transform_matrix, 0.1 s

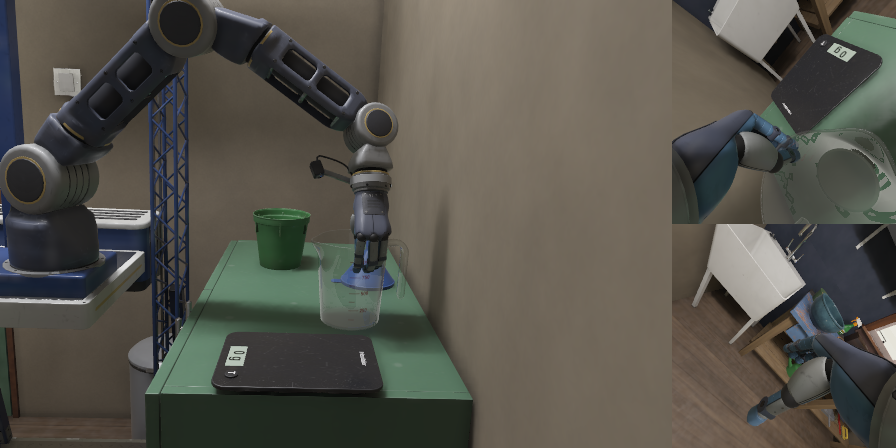R 631 97 272, 0 0 -100, 100 0 0, 81, tips 13 -10 103, 18 89 104, 3 90 105, -11 90 102. L 325 662 119, -26 -2 -97, -96 -8 26, 0, tips 13 -33 104, 18 -42 105, 2 -42 104, -10 -37 102. Camera 1158 568 363, -98 6 -21, 5 100 5
right matrix: 0.000 1.000 -0.002 0.631 1.000 0.000 -0.002 0.097 -0.002 -0.002 -1.000 0.272; gripper: 0.081; thumb: 0.013 -0.010 0.103; index: 0.018 0.089 0.104; middle: 0.003 0.090 0.105; ring: -0.011 0.090 0.102
left matrix: 0.087 -0.962 -0.257 0.325 -0.996 -0.084 -0.025 0.662 0.002 0.258 -0.966 0.119; gripper: 0.000; thumb: 0.013 -0.033 0.104; index: 0.018 -0.042 0.105; middle: 0.002 -0.042 0.104; ring: -0.010 -0.037 0.102

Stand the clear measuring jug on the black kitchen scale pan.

right matrix: 0.000 1.000 0.000 0.631 1.000 0.000 -0.001 0.097 -0.001 0.000 -1.000 0.272
left matrix: 0.087 -0.962 -0.260 0.325 -0.996 -0.084 -0.025 0.662 0.002 0.261 -0.965 0.130; thumb: 0.017 -0.067 0.083; index: 0.014 -0.018 0.091; middle: 0.005 -0.032 0.099; ring: -0.010 -0.035 0.100
